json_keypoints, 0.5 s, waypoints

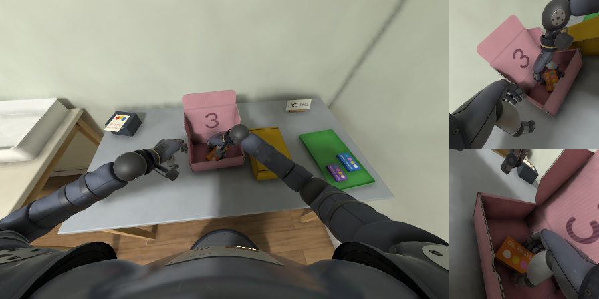R 537 37 778, 0 0 -100, 61 79 0, 62, tips 15 7 125, 21 85 125, 4 84 125, -13 85 122, -27 82 110. L 434 175 887, 20 -7 -98, -92 33 -21, 52, tips 15 -13 125, 21 -81 125, 4 -81 125, -12 -81 122, -28 -83 109. Base. Head 0 55. Camera 122 0 1392, 57 0 -82, 0 -100 0
{"right": {"points": [536.7, 37.0, 897.6, 511.3, 4.7, 777.6, 561.9, 69.8, 777.7], "thumb": [14.5, 7.2, 124.6], "index": [20.7, 85.0, 125.5], "middle": [4.0, 84.2, 125.2], "ring": [-12.7, 84.7, 121.7], "little": [-27.5, 82.3, 109.5]}, "left": {"points": [410.8, 183.5, 1004.6, 401.1, 187.1, 879.7, 467.7, 162.9, 894.8], "thumb": [14.9, -13.3, 124.5], "index": [20.8, -80.6, 125.3], "middle": [3.7, -80.9, 125.4], "ring": [-12.4, -80.8, 121.6], "little": [-27.6, -83.0, 109.4]}, "base": [0.0, 0.0, 0.000], "head": [0.000, 0.960]}

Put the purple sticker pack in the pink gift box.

{"right": {"points": [522.7, 23.2, 981.9, 495.1, -11.5, 861.8, 549.9, 58.8, 862.0], "thumb": [14.5, 4.2, 124.6], "index": [20.7, 88.2, 125.5], "middle": [4.0, 89.0, 125.2], "ring": [-12.6, 88.8, 121.6], "little": [-27.4, 90.5, 108.4]}, "left": {"points": [411.0, 183.4, 1004.7, 401.3, 186.9, 879.8, 467.9, 162.8, 895.0], "thumb": [14.8, -13.7, 124.5], "index": [21.6, -80.6, 125.3], "middle": [3.7, -81.2, 125.8], "ring": [-12.1, -80.5, 121.6]}}
